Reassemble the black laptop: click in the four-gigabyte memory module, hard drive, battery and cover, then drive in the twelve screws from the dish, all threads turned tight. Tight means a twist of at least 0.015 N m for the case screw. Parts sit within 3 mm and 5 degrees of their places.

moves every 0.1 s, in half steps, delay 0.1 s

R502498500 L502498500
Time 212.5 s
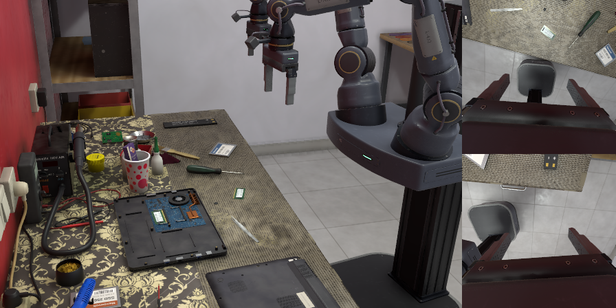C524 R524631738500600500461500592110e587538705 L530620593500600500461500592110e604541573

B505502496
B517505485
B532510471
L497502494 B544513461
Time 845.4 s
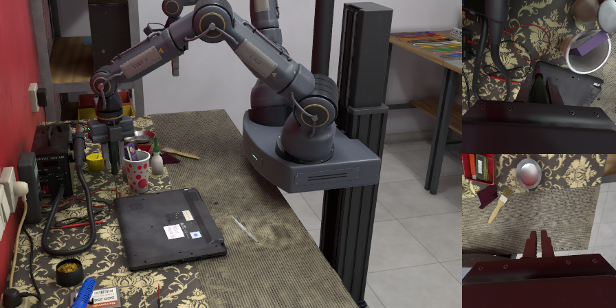C524 R452636704500600500477500597007e520538704 L421663576500600499596500526026e488564569

L504504499502612500500
L504504499500612500500
L504504499502614500500
L504506499502612500500
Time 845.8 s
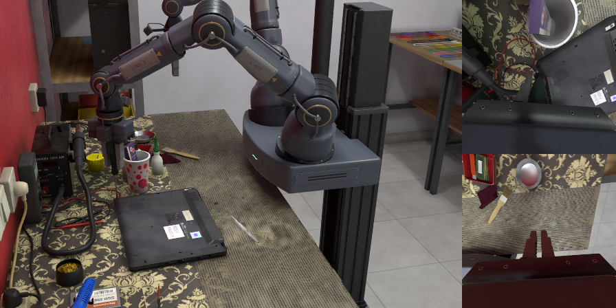C524 R452636704500600500477500597007e520538704 L421663576500600499584500446026e488566562

L504506499502612500500
L504504499500606500500
L504504499500568500500
L504504499502526500500
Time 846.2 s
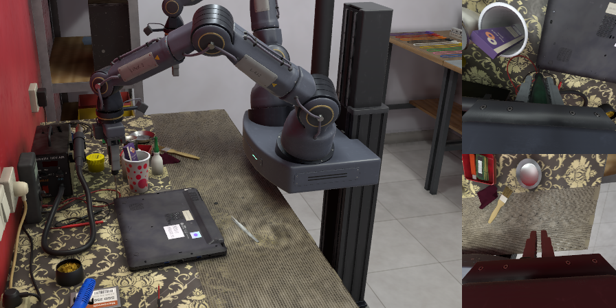C524 R452636704500600500477500597007e520538704 L421663576500600499531500405026e488568556

hold
L502504500500502500500
hold
hold
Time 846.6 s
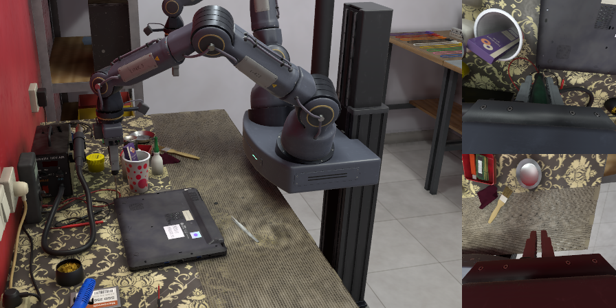C524 R452636704500600500477500597007e520538704 L421663576500600500529500404026e488569556

L504498499
L504494499500494500500
L502492500500454500500e501490518
L502494500500412500500
L502496502500392500500
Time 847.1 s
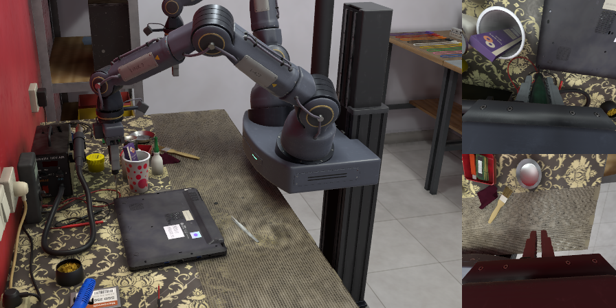C524 R452636704500600500477500597007e520538704 L421662576500600500551500414026e489567559

L502498500500390500500
L500498500500388500500
L502498500500390500500
L502498500498390500500
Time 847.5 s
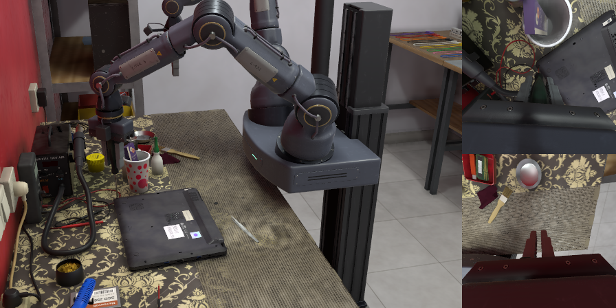C524 R452636704500600500477500597007e520538704 L421662576500600500598500478026e489565565

L502498500498388500500
L500498500500386500500
L502498498500388502500e498496539
L502500498500390500500
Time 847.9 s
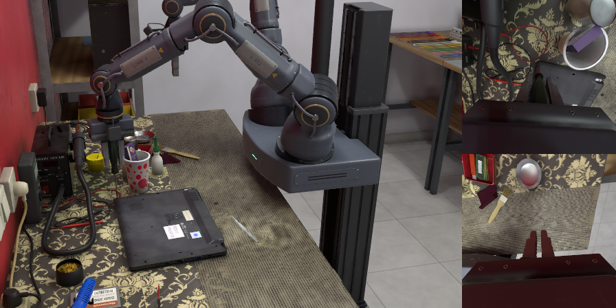C524 R452636704500600500477500597007e520538704 L421662577500600500587500549026e488564570

L502498500500390500500
L502498500500390500500
L504498499500388500500
L504500497500388500500
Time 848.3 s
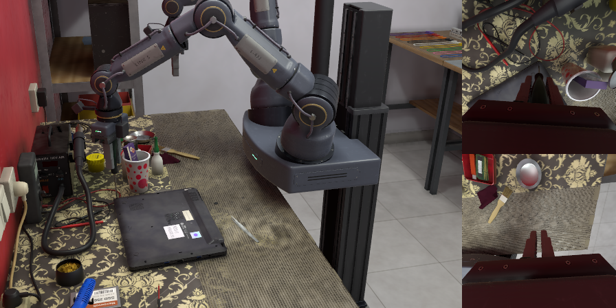C524 R452636704500600500477500597007e520538704 L421662576500600500512500599026e488563580

L502498498500390500500
L502498500500388502500
L502498500498390502500e499508543
L504498497500390500500
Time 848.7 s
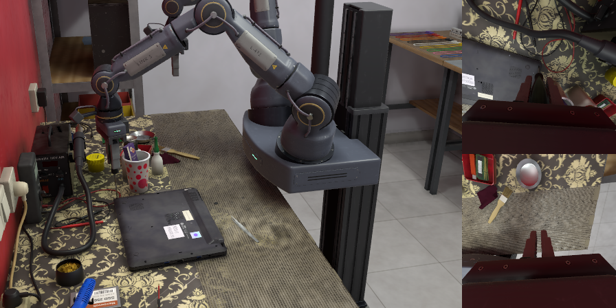C524 R452636704500600500477500597007e520538704 L421662576500600500435500576026e488564588

L502498500500388500500
L502500498500388500500
L504498499500390500500
L504498499500390502500
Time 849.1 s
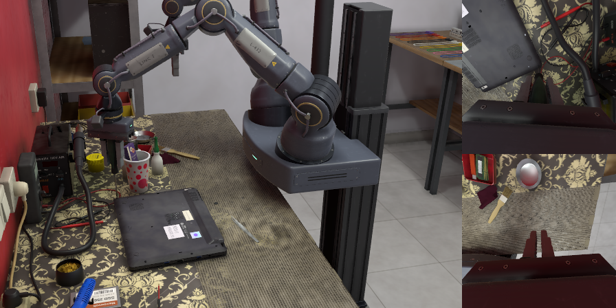C524 R452636704500600500477500597007e520538704 L421662576500600500400500503026e488566595

L502498500500388502500
L502500498500390500500e494522537
L502498500500390500500
L502498500500388500500
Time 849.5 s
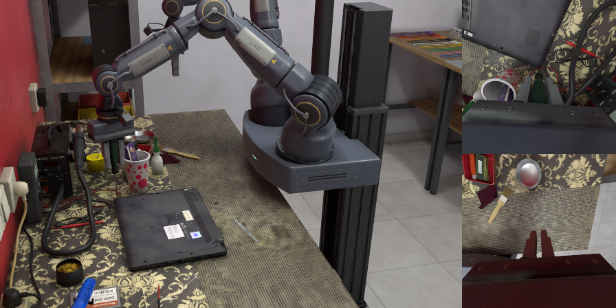C524 R452636704500600500477500597007e520538704 L421662576500600500431500428026e488570603

L504500499500398500500
L502502498500434500500
L502506500
L502506500
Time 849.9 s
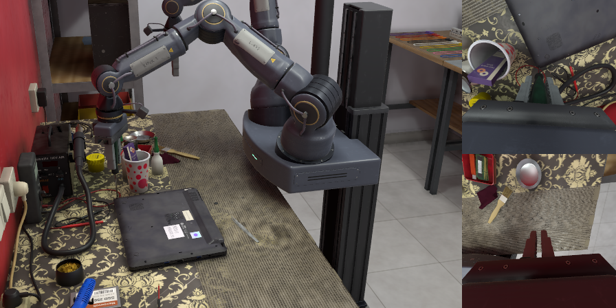C524 R452636704500600500477500597007e520538704 L421663576500600500483500401026e487573606

L504506499500508500500
L504504499500546500500
L504504497500588500500
L504504497502608500500e499486472
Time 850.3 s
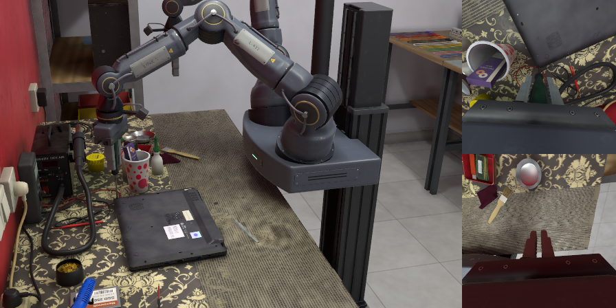C524 R452636704500600500477500597007e520538704 L421663576500600499462499407026e487571604

L502504498502614500500
L502504498500612500500
L502504498500616500500
L502504498502612500500
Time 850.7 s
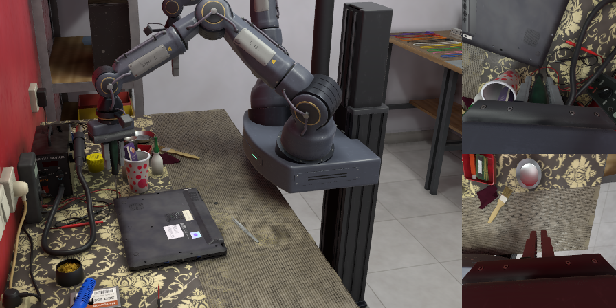C524 R452636704500600500477500597007e520538704 L421663576500600499406500465026e488568597

L502504498500614500500
L502504498500612500500
L502504498502612500500
L502504498502614500500e498496466
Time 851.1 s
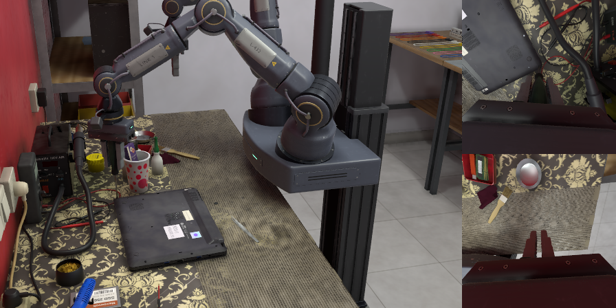C524 R452636704500600500477500597007e520538704 L421663576500600499411500546026e488565589

L502504500500614500500
L502504500500616500500
L502504500502612500500
L502504500502612500500
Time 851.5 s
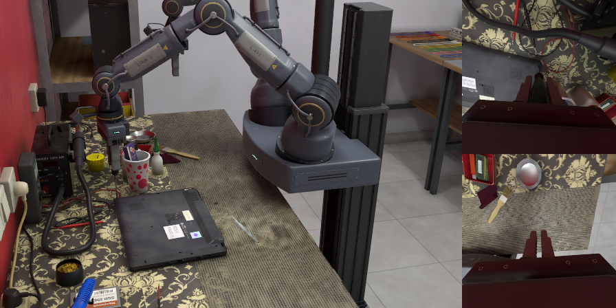C524 R452636704500600500477500597007e520538704 L421663576500600499465501594026e488564584

L502504500502614500500
L502504500502616500500
L504504499502614500500
L504504499500616500500
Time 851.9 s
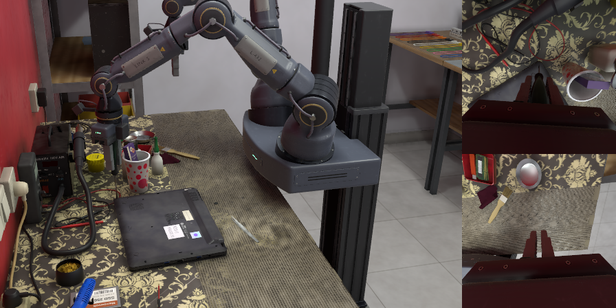C524 R452636704500600500477500597007e520538704 L421663576500600499555500584026e488564574

L504504499502612500500
L504504499502614500500
L504504499502612500500e497508472
L504504499502614500500
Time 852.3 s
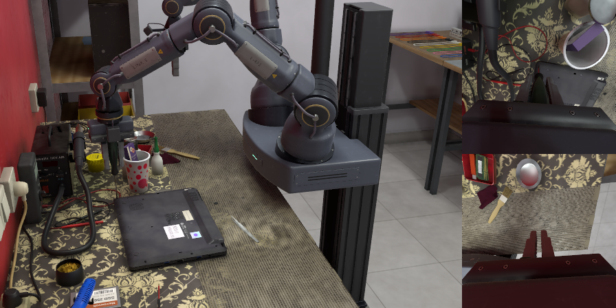C524 R452636704500600500477500597007e520538704 L421663576500600499596500527026e488565568

L504504499500614500500
L504504499500616500500
L504504499502612500500
L504504497502614498500
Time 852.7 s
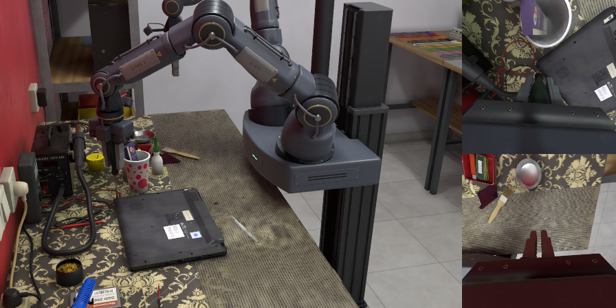C524 R452636704500600500477500597007e520538704 L421663576500600499579500438026e488567560

L502504500502608498500
L502504500502568500500
L504504499500528500500
hold
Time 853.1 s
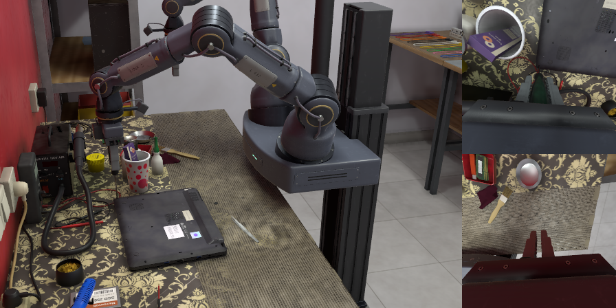C524 R452636704500600500477500597007e520538704 L421663576500600500530500405026e488568556

hold
L502498500
L502492500502494500500
L502492500502454500500
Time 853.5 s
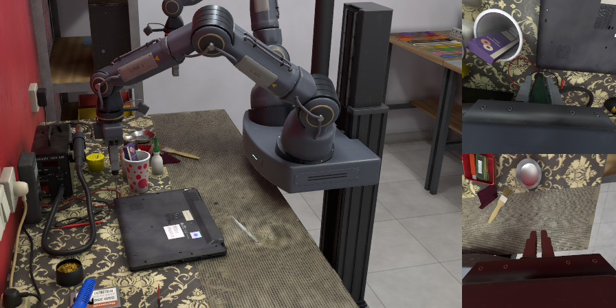C524 R452636704500600500477500597007e520538704 L421663576500600499529499404026e488568556

L502494500500412500500
L502498500498394500500
L502498500498390500500
L502498500500390502500
